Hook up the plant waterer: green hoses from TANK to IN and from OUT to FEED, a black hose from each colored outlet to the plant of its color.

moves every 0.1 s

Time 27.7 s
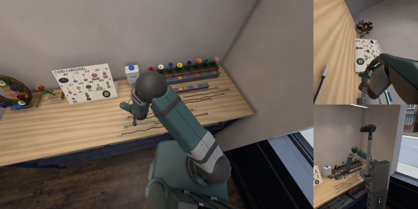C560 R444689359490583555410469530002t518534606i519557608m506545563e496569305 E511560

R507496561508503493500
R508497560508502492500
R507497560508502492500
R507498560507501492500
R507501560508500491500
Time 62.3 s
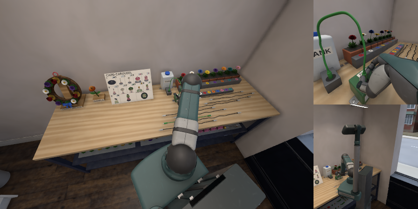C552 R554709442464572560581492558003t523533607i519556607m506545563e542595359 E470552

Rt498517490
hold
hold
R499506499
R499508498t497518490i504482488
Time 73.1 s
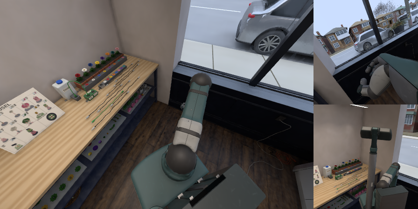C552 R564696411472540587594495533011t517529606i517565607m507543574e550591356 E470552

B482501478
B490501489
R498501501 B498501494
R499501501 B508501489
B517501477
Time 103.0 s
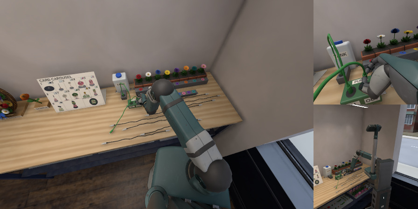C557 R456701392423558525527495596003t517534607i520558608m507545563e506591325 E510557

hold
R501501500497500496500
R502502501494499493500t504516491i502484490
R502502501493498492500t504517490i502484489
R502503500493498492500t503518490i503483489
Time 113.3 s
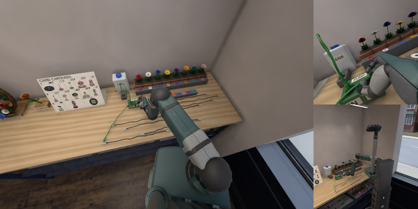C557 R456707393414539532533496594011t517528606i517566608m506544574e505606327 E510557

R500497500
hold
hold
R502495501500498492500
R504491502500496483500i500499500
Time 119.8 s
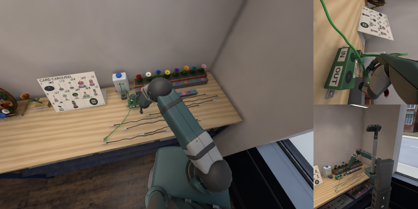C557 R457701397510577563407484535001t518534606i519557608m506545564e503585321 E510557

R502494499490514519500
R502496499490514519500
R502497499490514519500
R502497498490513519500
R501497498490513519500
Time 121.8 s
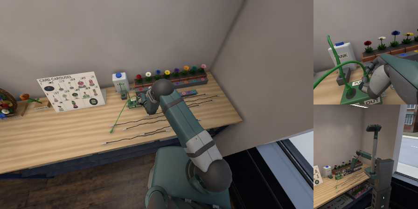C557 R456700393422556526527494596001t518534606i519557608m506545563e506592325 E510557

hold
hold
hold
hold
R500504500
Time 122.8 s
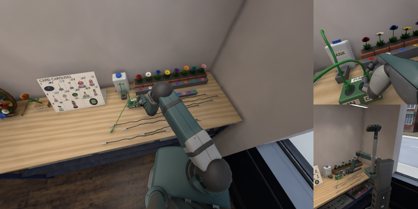C557 R456705393421556526528495596001t517535606i519556608m506545562e505596326 E510557

R501507500
R500508499
R500507499
hold
hold
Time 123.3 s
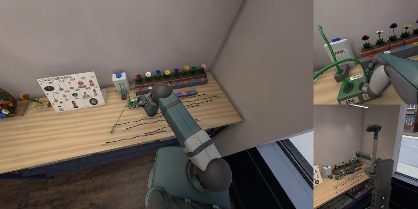C557 R456707393421555526528495596001t518535605i519556608m506545562e505599327 E510557

hold
hold
R500504499t502518490
R499506499t502519490i503482488
R499509499
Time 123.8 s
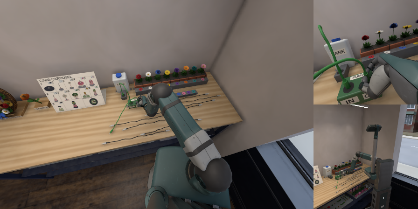C557 R456707393421555526528495596001t518535605i519556608m506545562e505599327 E510557

R500512498
R500514498
R500515497
R500514497
hold
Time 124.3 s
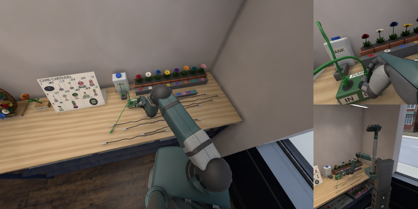C557 R455709393421555526528494596000t520536604i519557607m506545562e505601327 E510557

hold
hold
hold
R501507498
R501504498t500513494i502486492
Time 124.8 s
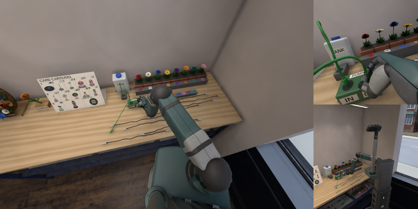C557 R455709393421555526528494596000t520536604i519556607m506545562e505601327 E510557

R500501498t500505498i501495498
R500499499500500500500t500499500i500501500
R500498499t500497500i499502499
Rt500495500i499504499
Rt499493502i499506499m500499505
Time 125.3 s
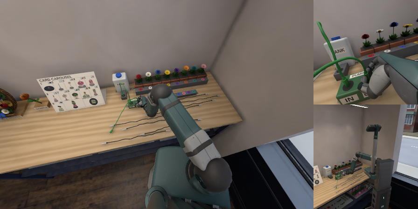C557 R456709392421556526528495596004t520533605i519560608m506545562e505600327 E510557

Rt498496501i498506499m500499506
R503496499i499503500m500500507
R507493498500501500500t499501500m500500506
R512488496m500500505
R517484493500502499500
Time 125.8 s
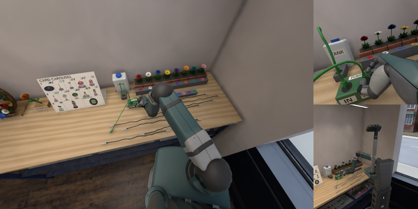C557 R459706391421556527529495596011t518529606i517566607m506544572e506596327 E510557

R529482485500502497500m500500502
R538481477500502494500
R533477469499499490500
R519471464499494487500
R495465465499489485500
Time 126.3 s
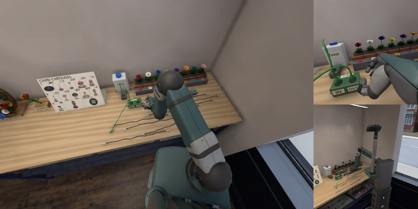C557 R474694378430566526527491596010t518529606i517566608m506544574e513577323 E510557

R472462469499485485500
R458467470500482485500
R452475469500480485500
R450486468500478484500
R449497468501478484500
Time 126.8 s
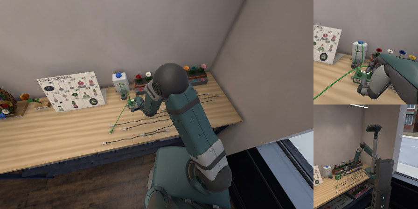C557 R455679361447585504490488599010t518529606i517566608m506544574e508558305 E510557

R448506468502477485500
R448513467502477486500
R450519467502478487500
R452525468502479487500
R455533471503480488500
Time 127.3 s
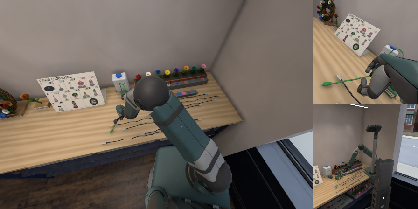C557 R429688343473596491447493585010t518529606i517566608m506544574e495564298 E510557

R460539474503482490500
R467542478502485492500
R473541481502488494500
R480533486502491496500
R486523491501494497500
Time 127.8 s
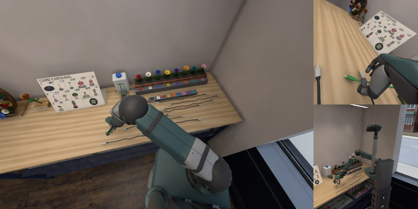C557 R413709332491599490426500567010t518529606i517566608m506544574e481582296 E510557

R493511495
hold
hold
hold
R498506498503494498500
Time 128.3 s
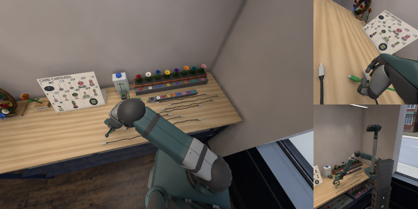C557 R412712331492599490424500566010t518529606i517566608m506544574e479585296 E510557

R497512497506489496500
R496515496507488496500
R496516496507488496500
R497516497505491497500
R499514498503495498500t500504500i501495500
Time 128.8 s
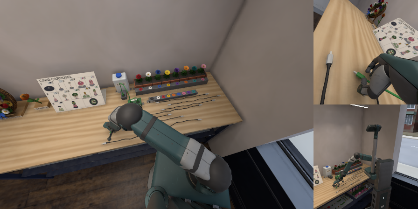C557 R410720330501600501413500549010t518529606i517566608m506544574e476592296 E510557

R499510499
R500507499501499500500t500504500i500495500
R500504500i500495500
R500502500500500500500i500495500
Rt500498500i500499500
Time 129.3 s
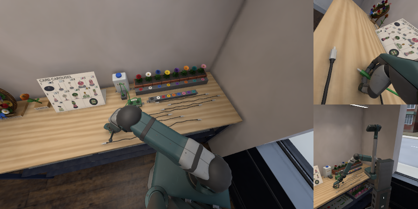C557 R410724330501600502412500547003t518533606i518559608m506544574e475595296 E510557

Rt500501498i500499498m500500498
Rm500500497
Rt500504499i500497499m500500497
R501500500m500500497
R501500500500501501500t500502500m500500497
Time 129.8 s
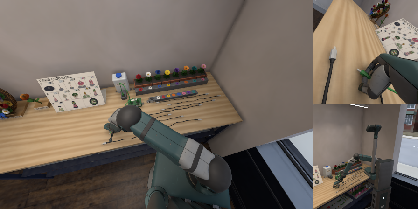C557 R410724330501600502412500547003t517533606i518558608m507544570e476595296 E510557

R501500501497506504500i501497499m500500497
R501500503494512508500t501503499i501496499m500500497
R501501504493515510500m500500497
R502501504493515511500
R502500504493514511500
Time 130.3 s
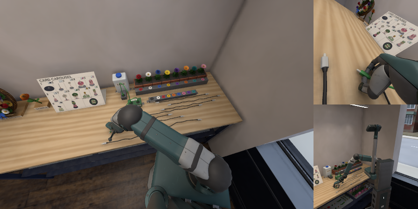C557 R410724330489599495422494562002t518533606i519558608m507544566e476596297 E510557

R501500504493514511500
R501500504493514511500
R501500504492513511500
R501501503492513511500
R502501503492513512500
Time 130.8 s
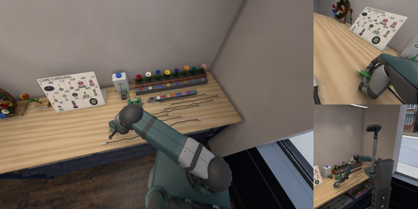C557 R409724332463592486445491583002t518533606i519558608m507544565e477599299 E510557

R502500504492513512500
R501500505492512512500
R501501504492512512500
R501501503491512512500
R501500503491511513500
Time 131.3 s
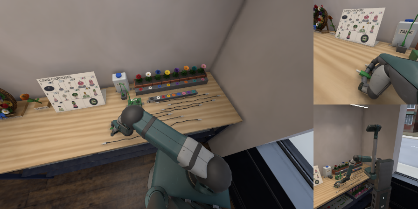C557 R409724334442580484466494594002t518533606i519558608m507544565e477603300 E510557

R501501503492510512500
R501501502495506507500
R500500501
hold
R500500500500500500500
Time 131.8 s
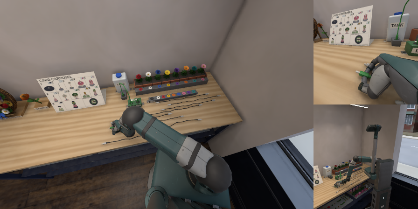C557 R409723335430570484478500597002t518533606i519558608m507544565e477605301 E510557

hold
Ri500497498
Rt501507497i501493496
R500499500t501513494i502488493
R500494500t502515492i503487492m500501499
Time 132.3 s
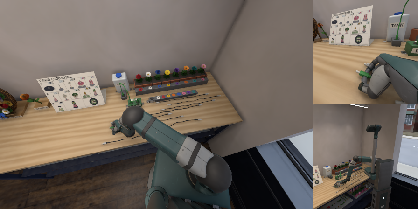C557 R409723335430570484478500597001t518534606i518557607m507544565e477605301 E510557

R501487500t502515492i503486492m500501498
R505478504503499499500
R510470509507498497500t502514493
R519464517512496494500
R527462524517494490500
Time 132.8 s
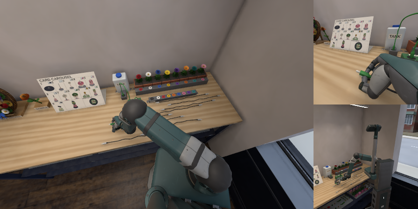C557 R414710340434574489474491596001t518535606i519557607m507545563e481592303 E510557

R532469528520492487500
R534479529522492486500
R535488530522493486500
R535493531521493485500
R535495531521493484500
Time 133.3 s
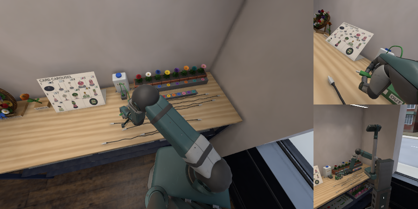C557 R433700357456588515455464582001t518535606i519557607m507545563e491581309 E510557

R535496530521493483500
R534496530520494483500
R535496530520494482500
R535496530519494481500
R535496530519495481500
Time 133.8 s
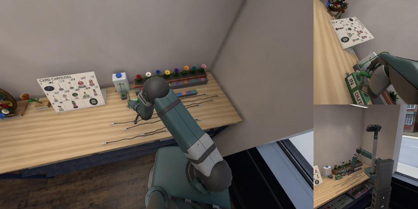C557 R453698374482587545432456559001t518535606i519557607m507545563e500579316 E510557

R534496530518495481500
R534497530518495480500
R534497530517495479500
R534498529517496478500
R535503529516496478500
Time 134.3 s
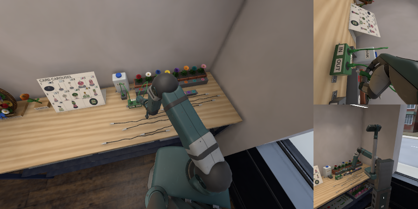C557 R472695392508569572412470538001t518535606i519557607m507545563e508581322 E510557

R534508529515497478500
R531513526514497480500
R527517523512498482500
R521516517509498486500
R514513511506499491500
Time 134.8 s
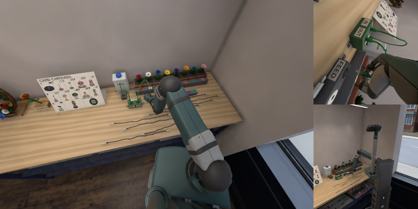C557 R487701405524544587404495529001t518535606i519557607m507545563e514592329 E510557

R507508506503500495500
R503503502
hold
hold
hold
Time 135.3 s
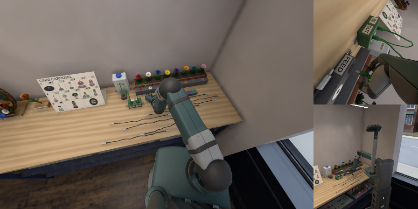C557 R489703407525541588404498528001t518535606i519557607m507545563e515594330 E510557

hold
R500500500500500500500
hold
R500500500499500501500t502515492i503485491m500500499
R501503501495502502500t502516491i503484490
R502506502492503503500t502517491
R501507502494502503500i503484490
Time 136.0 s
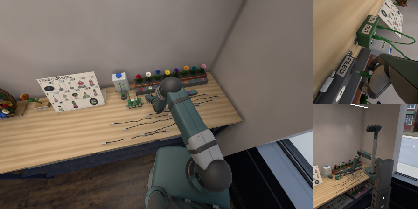C557 R490705407526548584405497531000t518535606i519557607m507545563e515594330 E510557

R500508501
R500508500
R500507500500500500500
R501509499
R501510499
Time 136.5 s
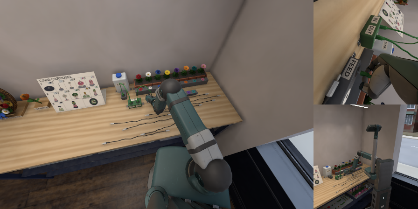C557 R490709408526549583405497531000t517535606i519557607m507545563e515597331 E510557

hold
hold
hold
hold
hold
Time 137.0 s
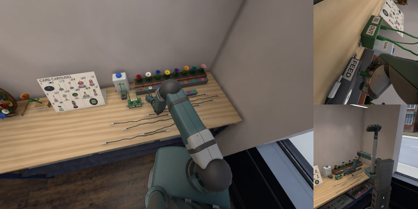C557 R490710408526549583405497531000t516535605i519557607m507545563e515598332 E510557

hold
R501502499t503512494i502488493
R501501500t501504498i501495498
R501501500t499499500i498500500
Rt499497500i496502500
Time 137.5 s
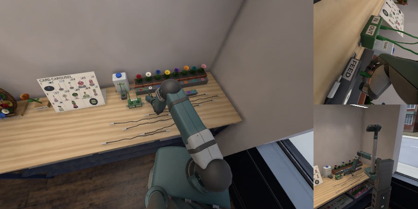C557 R490710407526549583405497532002t516534606i519558608m507545563e515597331 E510557

Rt500495500i499504500
Rt500492501i498508499m500499505
Rt500495501m500498508
Rt501499500i499504500m500499511
Rm499501510
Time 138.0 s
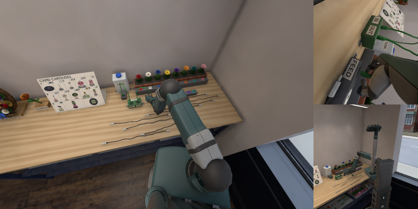C557 R490710407526549583405497531012t517527606i517566607m507543572e515597331 E510557

Ri500499501m499502508
Ri500499500m499502506
hold
R500498500
R500495500500500501500m500501502
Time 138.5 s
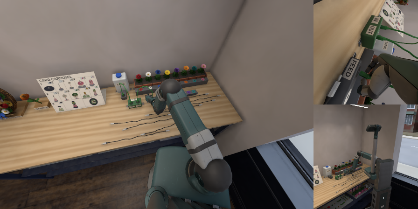C557 R490709407526549583405497531012t517528606i518566608m506545579e515597331 E510557

R499492501t500505500i500495500m501499497
R499491502500501502500m501499495
R500492501t500503500i500495500
Rt500498500i501495500
R500499500i500495500
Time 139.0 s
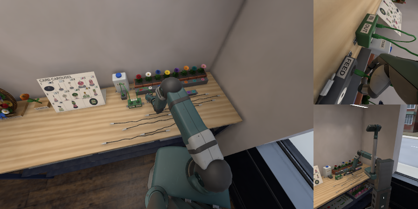C557 R489706408526550583405495532006t517530606i518559608m507544575e515594331 E510557

Rt500497500i501495500
Ri501495500
Ri501495500
Ri500495499
R500501500i500495499
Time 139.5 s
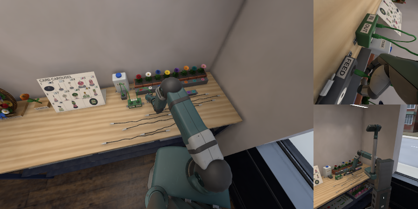C557 R489706408526550583405495532004t517528606i519551608m507544574e515594331 E510557

R500502499i500496499
R500503497t500504499i500498499
R500505496499500500500t501509497i501494496m500500497
R501508497t502514494i503489492
R501510497t502514494i503487491m500500497
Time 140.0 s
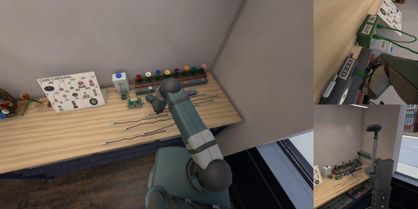C557 R489707408525550583405495532000t516536604i520548606m507544571e515595331 E510557

R501513496t503513494i502487491m500500497
R501514496i503487491m500500497
R502512497t505511495m500500497
R501508497t504512494m500500497
R499507496m500500497
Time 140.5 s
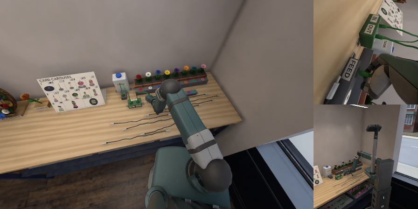C557 R489710408526550582406495532000t515538605i520547607m506545565e515597331 E510557

R499507494
R501506492
R503506492m500499498
R504506493
R504506494
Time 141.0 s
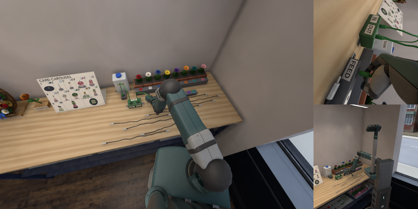C557 R489710408526551582406495533000t515538605i520547607m506546564e515597331 E510557

R502506494
R500506494
hold
R501506494
hold
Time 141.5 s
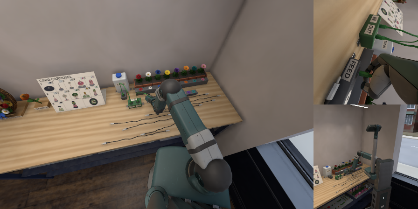C557 R489710408526551582406495533000t515538605i520547607m506546564e515597331 E510557

hold
hold
R501504495
R501503496
R501502497t504507497i502495494m500499501
R500500497t503498500i499508499m500499504
